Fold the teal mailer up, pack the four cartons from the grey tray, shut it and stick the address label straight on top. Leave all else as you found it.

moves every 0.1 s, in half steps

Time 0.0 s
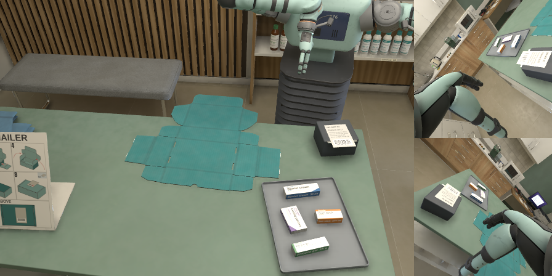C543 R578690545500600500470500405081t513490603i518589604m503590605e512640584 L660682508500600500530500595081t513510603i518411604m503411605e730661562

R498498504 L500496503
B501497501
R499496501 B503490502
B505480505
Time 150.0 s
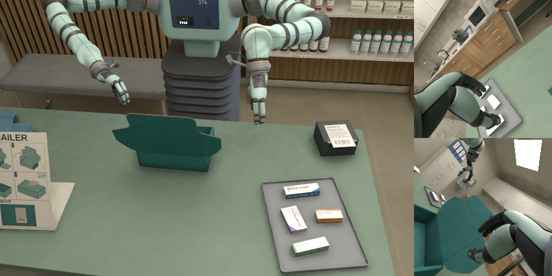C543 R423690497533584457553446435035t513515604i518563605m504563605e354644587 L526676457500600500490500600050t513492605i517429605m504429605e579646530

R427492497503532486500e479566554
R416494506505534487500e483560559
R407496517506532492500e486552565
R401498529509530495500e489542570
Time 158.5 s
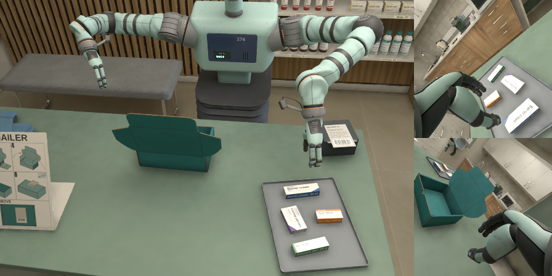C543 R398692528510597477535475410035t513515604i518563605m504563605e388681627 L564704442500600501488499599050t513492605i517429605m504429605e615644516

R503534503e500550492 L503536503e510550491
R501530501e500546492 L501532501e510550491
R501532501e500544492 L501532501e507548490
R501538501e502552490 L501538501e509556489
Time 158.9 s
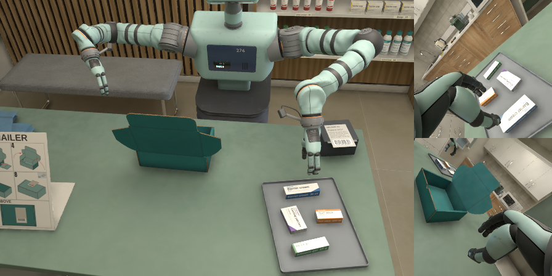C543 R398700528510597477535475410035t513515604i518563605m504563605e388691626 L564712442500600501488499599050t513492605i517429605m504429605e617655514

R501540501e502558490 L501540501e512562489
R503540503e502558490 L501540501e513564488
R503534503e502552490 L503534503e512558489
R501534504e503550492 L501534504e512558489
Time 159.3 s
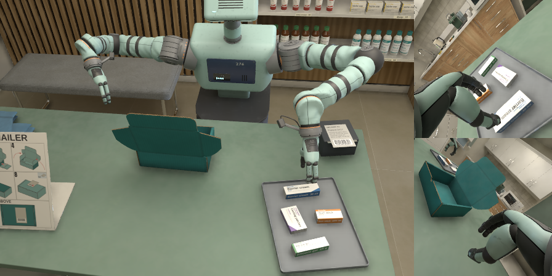C543 R398709528510597477535475410035t513515604i518563605m504563605e389704624 L564721442500600501488499599050t513492605i517429605m504429605e620668512

R501532504499500501500e503548492 L501530504499500501500e512560489
R503524503e502546490 L501522504e510558491
R503512503e499532490 L501510504e509546492
R503502506 L503500503e502524493
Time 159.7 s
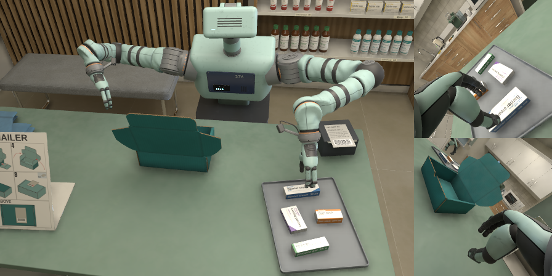C543 R398715529509597476535475410035t513515604i518563605m504563605e390714623 L564727442500600500488499599050t513492605i517429605m504429605e623680510

R503496506 L501494504e500506497
hold
L501500501500500500500
L501502499
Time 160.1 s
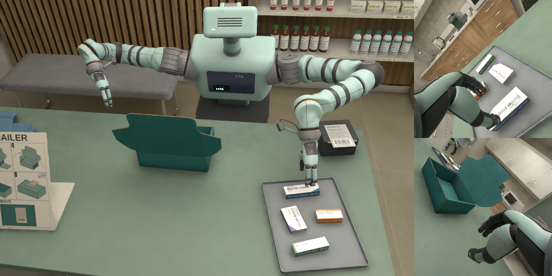C543 R399715529509597476535474410035t513515604i518563605m504563605e390714623 L564726443500600500488500599050t513492605i517429605m504429605e623680510

L500506500
L500524500
L500546500499500499500
L499556501
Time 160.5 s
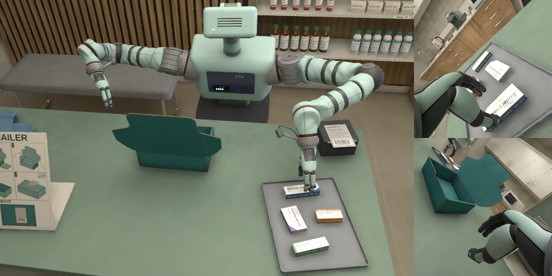C543 R399715529509597476535474410035t513515604i518563605m504563605e390714623 L564733443500600500488500599050t513492605i517429605m504429605e623682510

L500554500
L500546500
L501536501
L501522501500502500500
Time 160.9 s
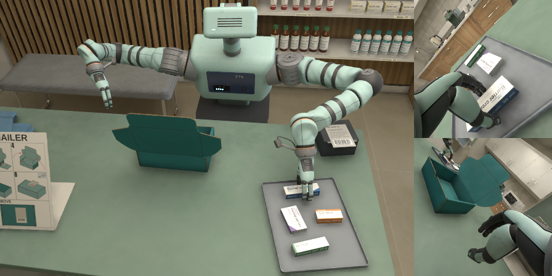C543 R399715529509597476535474410035t513515604i518563605m504563605e390714623 L564743442500600500488500599050t513492605i517429605m504429605e623687508

hold
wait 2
Lt500496500i500505500m500505500
hold
Lt500496500i500505500m500505500
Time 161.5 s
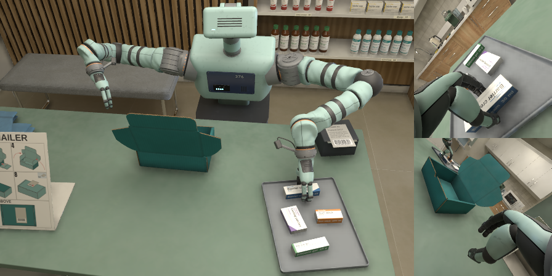C543 R399715529509597476535475410035t513515604i518563605m504563605e390714623 L564743442501600500489500599045t513490605i517433605m504433606e623687508

Lt500496500i500505500m500505500
Lt500496500i500505500m500506500
Lt500496500i500505500m500506500
Lt500496500i500505500m500506500
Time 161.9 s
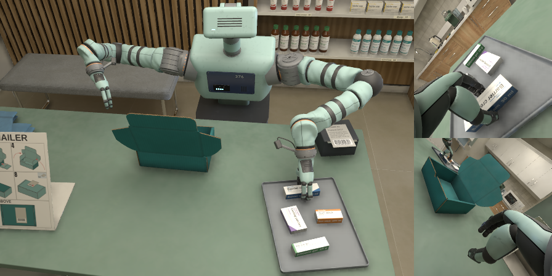C543 R399715529509597476535475410035t513515604i518563605m504563605e390714623 L564743442501600500489500599034t513486605i517438605m504439606e623687508

Lt500495500i500505500m500506500
Lt500500499i500505500m500501500
Lt500496499i500501500m500502499
Lt500489498i500504499m500503498
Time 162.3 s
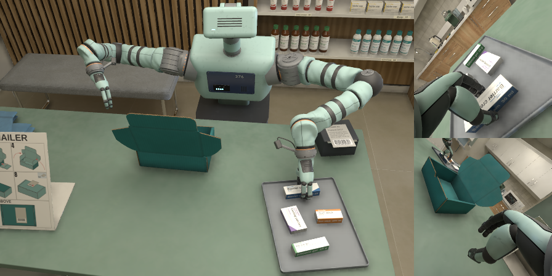C543 R399715529509597476535475410035t513515604i518563605m504563605e390714623 L564743442501600500489500599032t513486605i517442606m504441606e623687508

Lt501483497i500507498m500505498
L501480501t501482496i500510497m500506498
L501446501m500507498
L495418510t501483496i500510497
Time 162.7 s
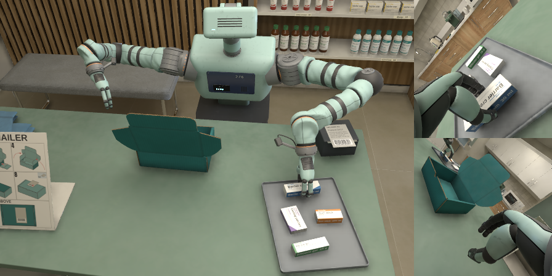C543 R399715529509597476535475410035t513515604i518563605m504563605e390714623 L564738442500600500489500599029t513483604i518442605m504442605e623685508

L483404523499500501500
L464412544497502500500m500507498
L439436567497506500500
L423458585497506500500e471460492
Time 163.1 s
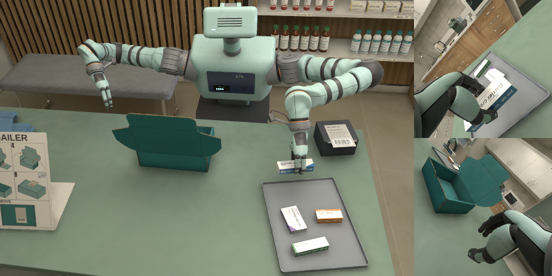C543 R399715529509597476535475410035t513515604i518563605m504563605e390714623 L556721451500600498491502600029t513483604i518442605m503442605e621678510

L417468590496506501500
L414474590496506501500
L409482587497506500500
R501496501 L403488581497508500500
